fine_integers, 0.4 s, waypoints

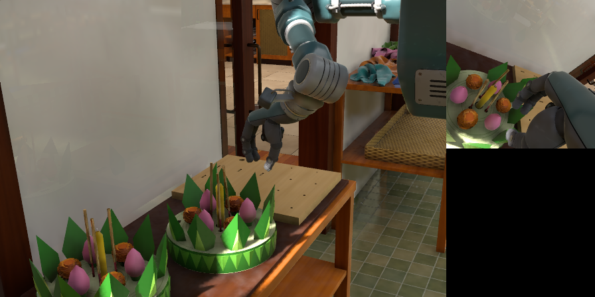R 375 36 217, 15 -2 -99, 91 -39 14, 28, tips 15 25 124, 24 68 125, 7 68 125, -10 41 65, -22 39 60. Base. Camera -67 937 601, 47 -81 -34, -87 -49 -4
37481,3628,21658,25350,16754,1734,2812,1506,2529,12410,2404,6833,12500,668,6849,12524,-980,4106,6517,-2168,3909,5958,0,0,0

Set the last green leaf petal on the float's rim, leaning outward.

42853,-930,22011,29911,7522,628,2852,1509,2510,12413,2402,6841,12498,669,6841,12525,-1021,4028,6533,-2148,3912,5965,-3,3,-3
